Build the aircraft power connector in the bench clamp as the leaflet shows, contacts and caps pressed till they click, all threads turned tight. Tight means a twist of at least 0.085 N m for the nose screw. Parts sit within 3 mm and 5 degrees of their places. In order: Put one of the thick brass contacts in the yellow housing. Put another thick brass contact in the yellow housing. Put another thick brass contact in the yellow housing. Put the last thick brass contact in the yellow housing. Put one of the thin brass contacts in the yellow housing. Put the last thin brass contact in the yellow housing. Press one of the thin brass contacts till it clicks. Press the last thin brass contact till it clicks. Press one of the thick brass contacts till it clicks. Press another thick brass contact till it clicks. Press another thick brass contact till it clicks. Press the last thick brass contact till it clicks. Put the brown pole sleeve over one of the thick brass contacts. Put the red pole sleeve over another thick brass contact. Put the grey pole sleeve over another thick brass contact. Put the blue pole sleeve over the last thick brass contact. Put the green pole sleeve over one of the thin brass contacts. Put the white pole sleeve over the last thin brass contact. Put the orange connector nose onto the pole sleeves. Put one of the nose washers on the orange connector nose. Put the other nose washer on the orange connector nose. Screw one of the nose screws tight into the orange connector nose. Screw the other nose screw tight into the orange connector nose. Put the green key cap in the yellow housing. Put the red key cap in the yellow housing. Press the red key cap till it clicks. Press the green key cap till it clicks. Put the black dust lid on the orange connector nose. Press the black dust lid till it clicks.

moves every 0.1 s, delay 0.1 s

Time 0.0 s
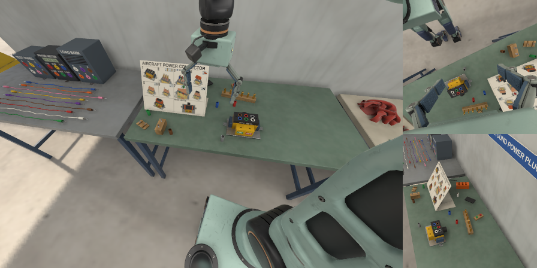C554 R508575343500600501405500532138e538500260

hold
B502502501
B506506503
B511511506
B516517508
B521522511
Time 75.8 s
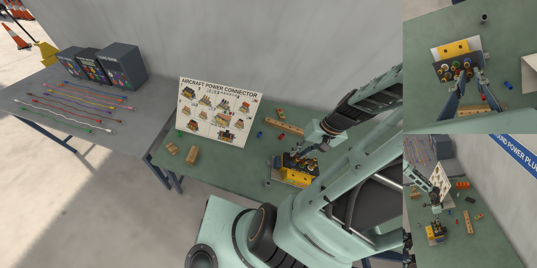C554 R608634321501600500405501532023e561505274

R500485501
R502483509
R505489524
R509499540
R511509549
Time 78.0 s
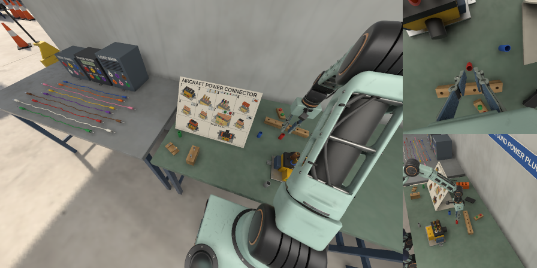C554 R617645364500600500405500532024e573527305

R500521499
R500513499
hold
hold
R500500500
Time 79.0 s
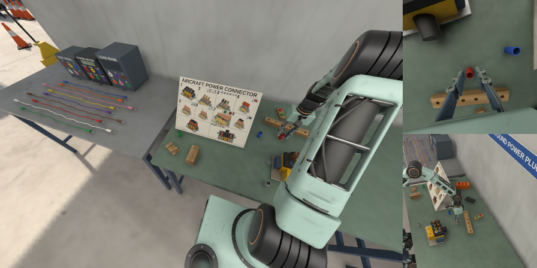C554 R616654363500600500405500533029e574530307

hold
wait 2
R500500500500500500494
R500497500
R500493499
R500482491
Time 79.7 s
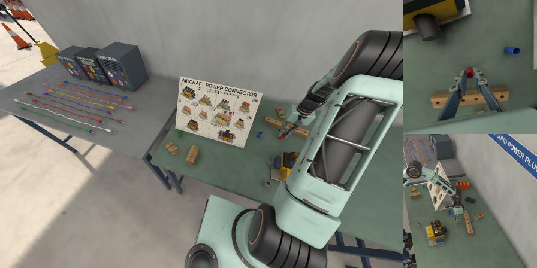C554 R616654363500600500405500533019e574530307

R500472480
R500466468
R499465461499499501500
R499465457
R499465456
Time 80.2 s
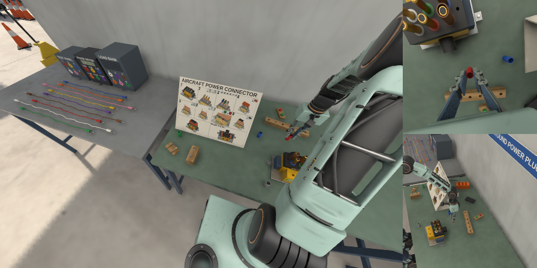C554 R616639350500600501405500532019e570518295

R499465456
R500465456
R500467457
R499474460
R499493471
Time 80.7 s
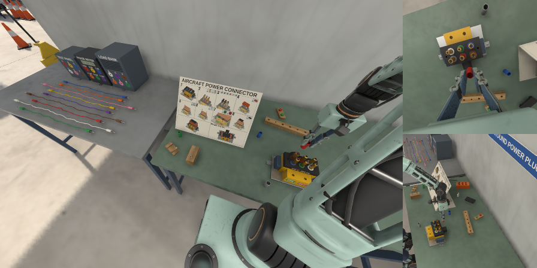C554 R616621327500600501405500532019e562506274

R500510485
R501512496
hold
R500501500
hold
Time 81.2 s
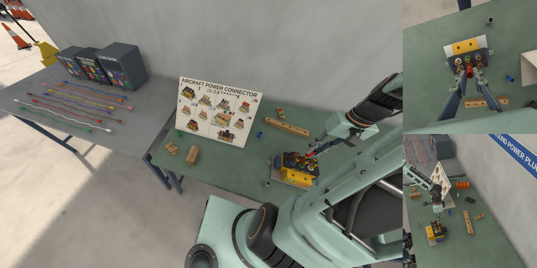C554 R616621318499600499405500532019e561504270

hold
hold
hold
R500502499501500499500
R500505499
R500504499501500500500
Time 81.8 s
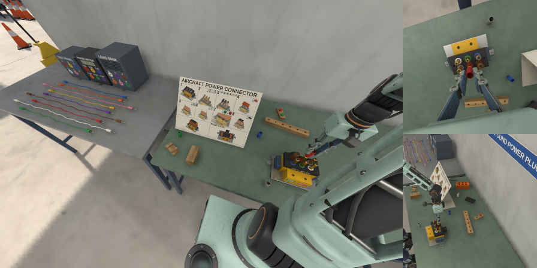C554 R616622318500600500405500532019e561504269

R500502500
R500503500
R500506500
R500510500
R500513500
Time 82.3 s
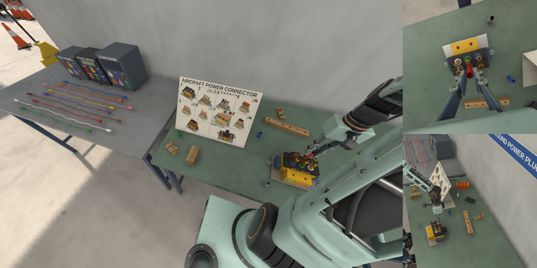C554 R616625318500600501405500532019e561504270

R500514500
R500514500
R500514500
R500512500
R500507500
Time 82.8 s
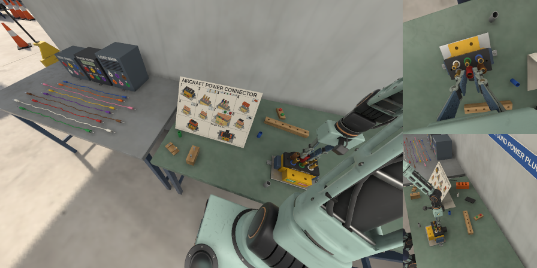C554 R616632318500600501405500532019e564506273

hold
hold
R500501500500500500510
R500501500500500500504
hold
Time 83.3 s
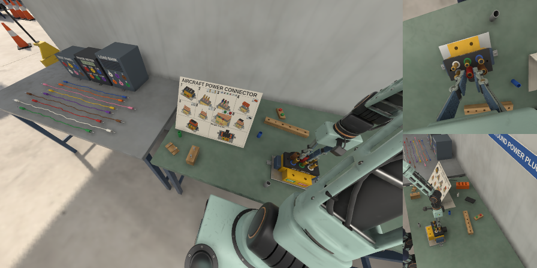C554 R616633318500600501405500532024e565506274

hold
R500495500
R500486500
R495477497499500500500
R486473493497500501500
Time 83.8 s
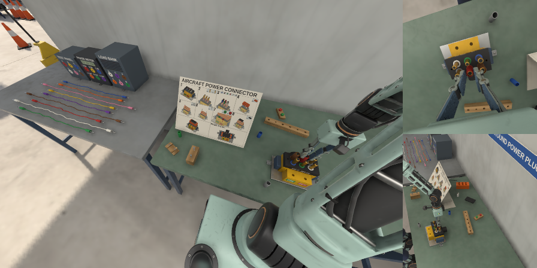C554 R616629318500600501405500532023e564506273

R473480486495500502500
R461496480493500503500
R453508476491500503500
R451512475490500503500
R453513475491500504500
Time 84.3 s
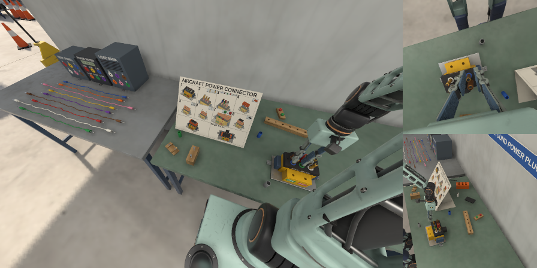C554 R598625308497599489405500532023e555502264

R455516476491500504500
R463522480492500503500
R473529486494500502500
R483531491497500502500
R492527496
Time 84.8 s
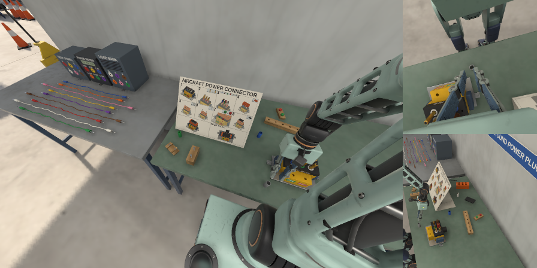C554 R578637297493597476405501532023e552502265

R497519498
hold
R500501500500501500500
hold
R500500501500500500500
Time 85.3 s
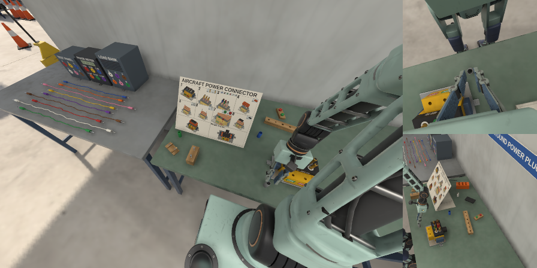C554 R577644297492597476405500532023e555504272

hold
R500500500
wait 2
R500510498500500500509
R500520496
R500524497
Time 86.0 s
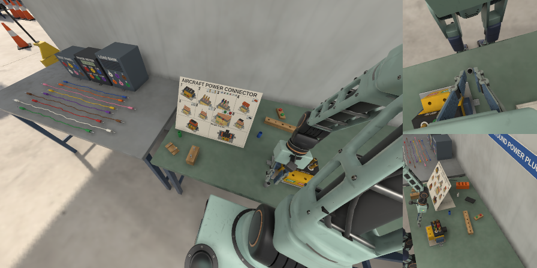C554 R577645297492597476405500532024e556504273

R500521499
R500513500
hold
R500500500
hold
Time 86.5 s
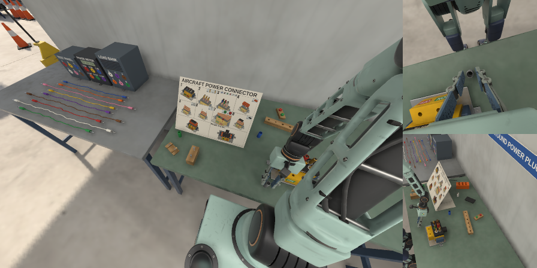C554 R577654296492597476405500532032e560508281

R500500500500500500483
hold
hold
hold
hold
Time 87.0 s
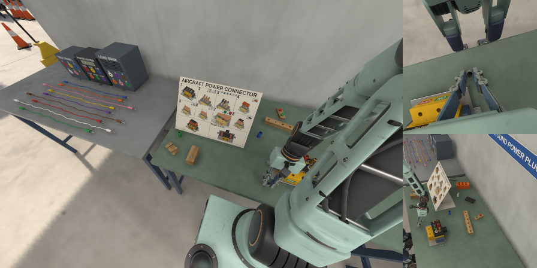C554 R577654296492597476405500532020e560508281

hold
R500499500500500500494
R500497500
R501492500
R504479500
R508466500
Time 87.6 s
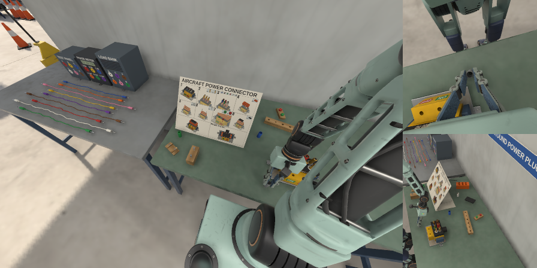C554 R577652296492597476405500532019e559507279

R520459499
R533460498
R544467499
R550473502
R550476508
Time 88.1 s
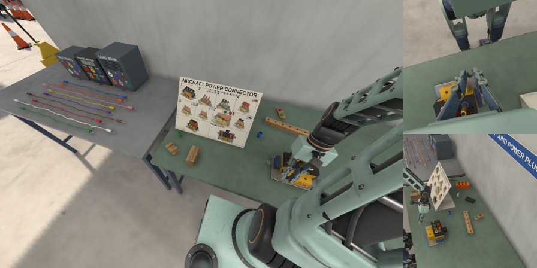C554 R590633296492597476405500532019e555502266

R549476514
R545477523
R542478531
R538482536
R533488535
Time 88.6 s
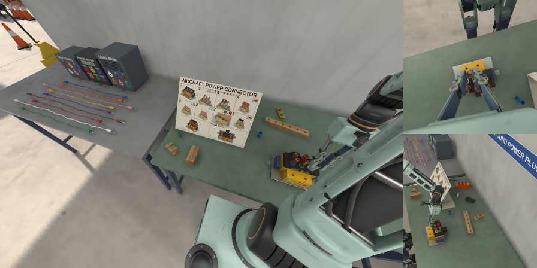C554 R615620305491596475405500532019e564506274

R522502524
R510514512
R503513504
hold
R500501500
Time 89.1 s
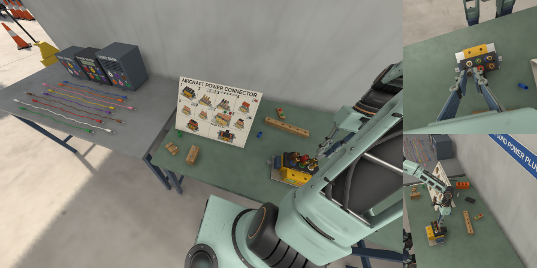C554 R625621316492596475405500532019e571512283

hold
hold
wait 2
R499503499501500499500
R498505498501500497500
R499504498
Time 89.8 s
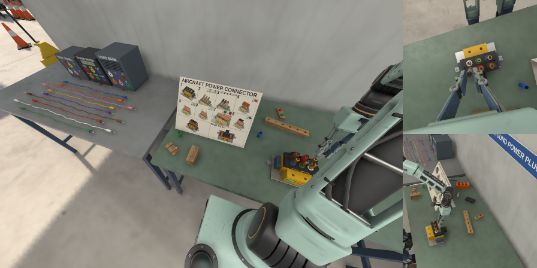C554 R625621316492597476405501532019e571512283

hold
R500503500
R500506500
R500510500
R500513500
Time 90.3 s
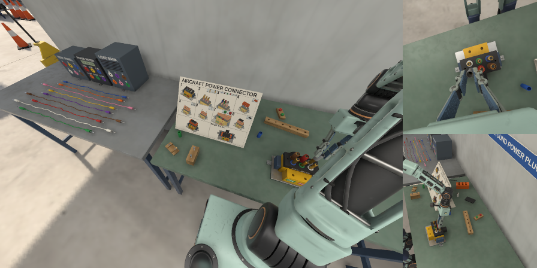C554 R625623316494597476405502532019e571512283

R500514500
R500514500
R500514500
R500512500
R500507500
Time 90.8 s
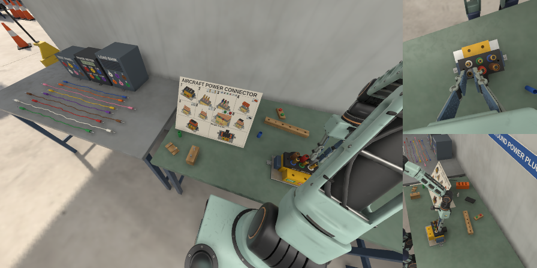C554 R625631316494597476405502532019e573514286

hold
hold
R500501500500500500510
R500501500500500500504
hold
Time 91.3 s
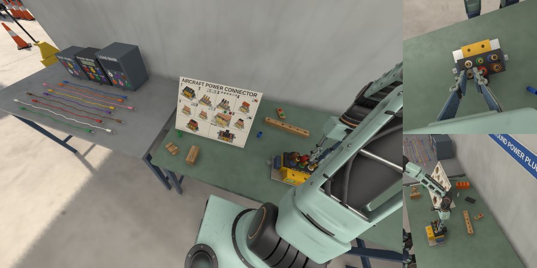C554 R625633316494597476405502532021e573514287

hold
R500495501
R500485501
R500483500
hold
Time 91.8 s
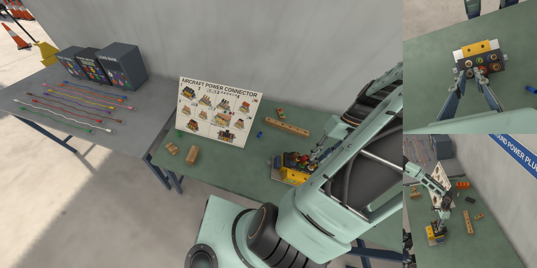C554 R625630316494597476405502532023e572514285

R500498500
hold
hold
R500498500e498497502
R501491500e498491502
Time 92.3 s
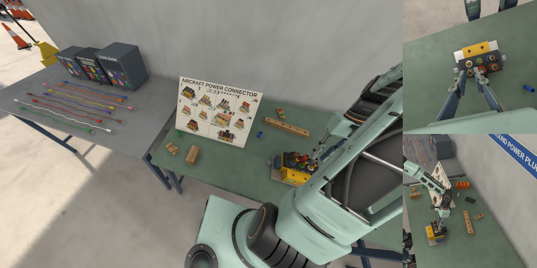C554 R625628316494597476405502532023e572513285

R500483500e499483500
R500479500e500479499
R500479500e500479500
R500485500e500483501
Re500491501
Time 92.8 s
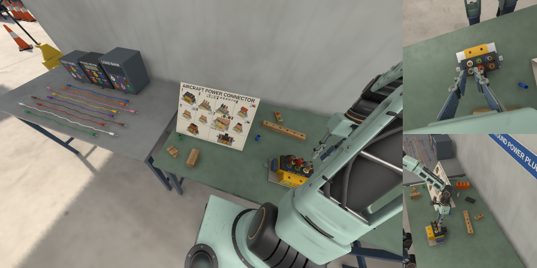C554 R625627316494597476405502532023e571514285

R500499500
hold
hold
hold
hold
B503505500
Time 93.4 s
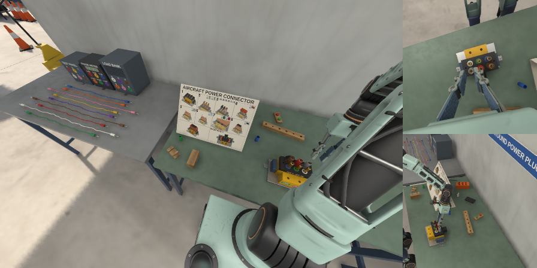C554 R625628316494597476405502532023e571513285

B507513500
B512521500
B515526500
B515527501
B513524501
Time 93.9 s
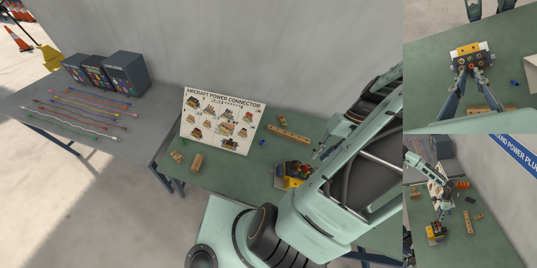C554 R625628316494597476405502532023e572513284

B509517500
B505508500
hold
hold
hold
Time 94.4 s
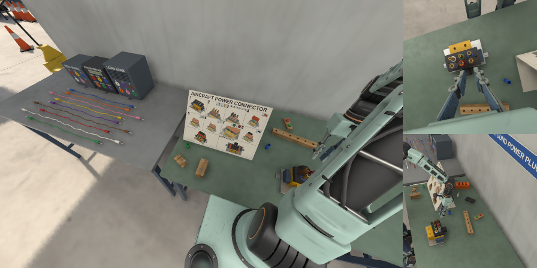C554 R625628316494597476405503532023e571513285

hold
hold
R503496507500501500509
R507494516500502500500
R513501528500503500500
R518510537500504501500
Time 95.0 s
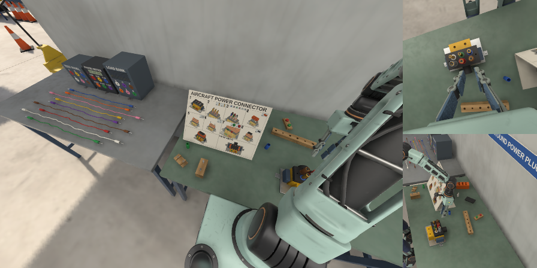C554 R626626319494597476406502534033e572514287

R521515544500505501500
R521516545500506500500
R517516545500506500500
R510518544500506500500
R494521540501508500500
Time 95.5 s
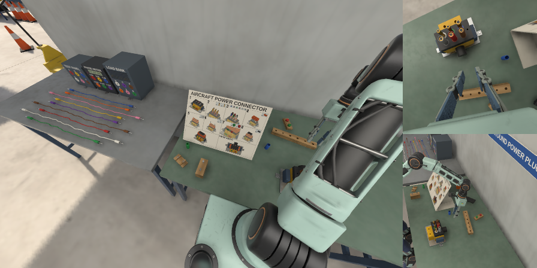C554 R636633342490597476410501543032e583532303

R477523533501509500500
R463520519501508500500
R456517507500506500500
R451514500501506500500
R451514497501506500500
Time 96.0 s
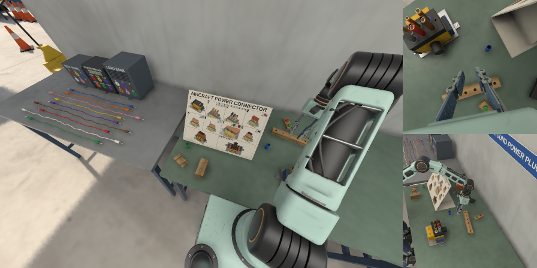C554 R623644355486597478416501555032e580539311

R453513495500505500500
R457513496500504501500
R469514497500503501500
R484514498
R494509500500501501500
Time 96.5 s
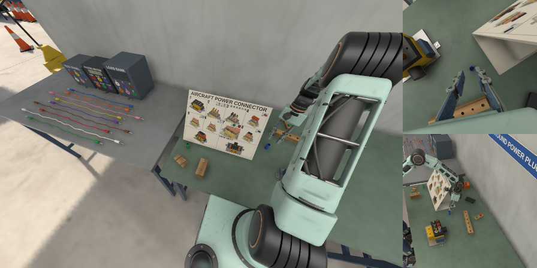C554 R600652353485597480421500562032e570531310

hold
R500500500
hold
hold
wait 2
R500510499
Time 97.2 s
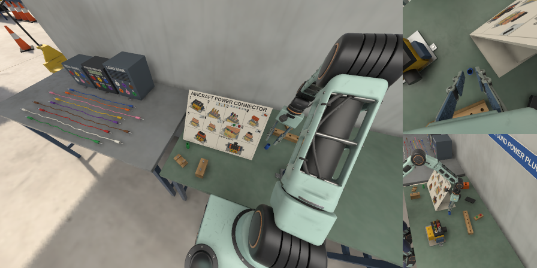C554 R598654353484597480422500563032e570532311

R500520498499500499500
R500525498
R500522499
R500513499
R500504500
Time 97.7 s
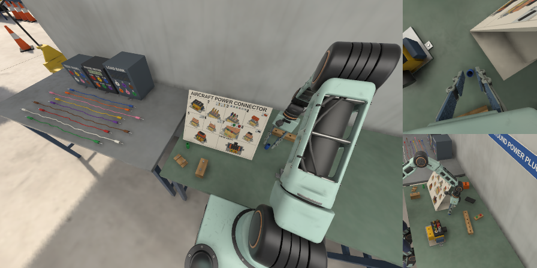C554 R598663353484596479422501563032e571537314

R500500500
hold
R500500500500500500483
hold
hold
hold
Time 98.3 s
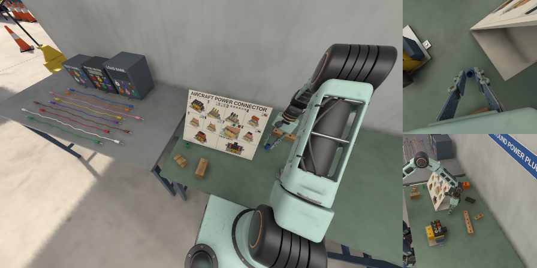C554 R598665353484597479422501563020e572537314

hold
R500497500500500500494
R501492499
R502480495500499500500
R504469489500498500500
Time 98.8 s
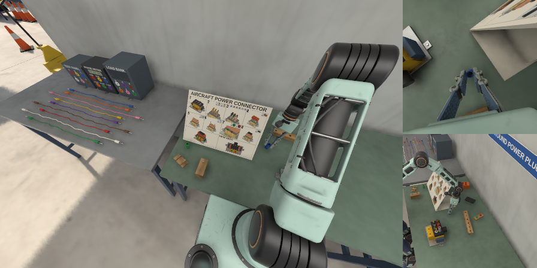C554 R598663353484597479422501563019e571536314

R509465476500496500500
R513466464500493501500
R516469457500491501500
R517471456499491500500
R517472456499491500500
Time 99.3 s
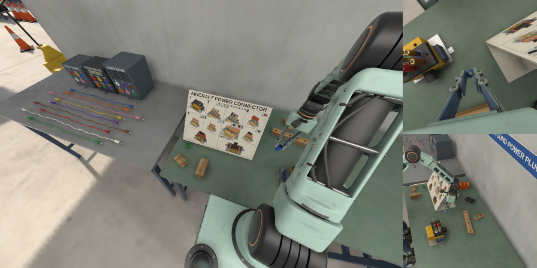C554 R603646338486597479416500554019e570522301

R516472456499491500500
R516472456499491501500
R516473456499491501500
R517476457499492500500
R516482460499492500500
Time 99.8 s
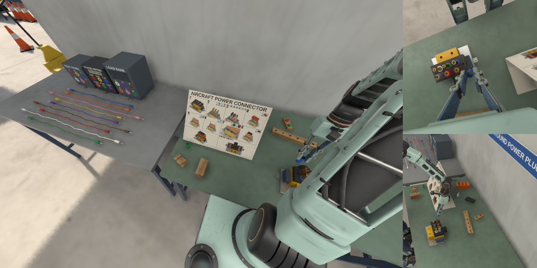C554 R613631314490597477408500540019e568511283

R510498473499495500500
R505512487499498500500
R502513496
R500505499500499500500
R500500500
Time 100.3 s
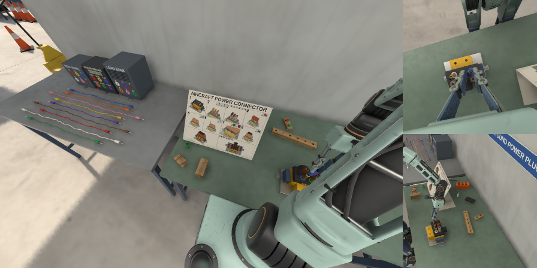C554 R618630302491596475405500532019e568509278

hold
hold
hold
hold
R500506500500500499500
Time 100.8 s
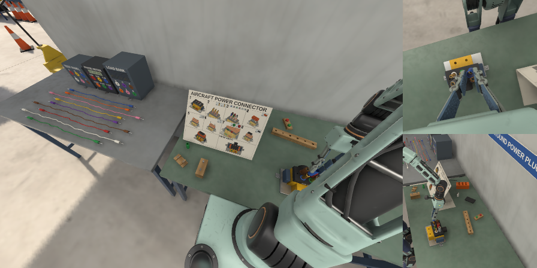C554 R618630302492597475405500532019e568509278

R500511500499500499500
R499511500499500499500
R500509501
R500510500
R500512500
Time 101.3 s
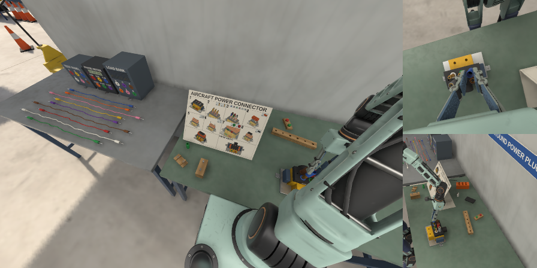C554 R618635302493596475405501532019e569510280

R500513500
R500514500
R500514500
R500512500
R500507500
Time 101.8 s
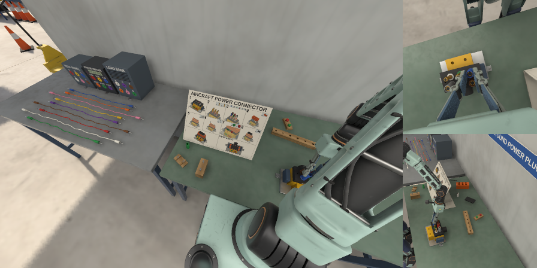C554 R618642302493596475405501532019e572512283

R500503500
hold
hold
R500501500500500500510
R500501500500500500504
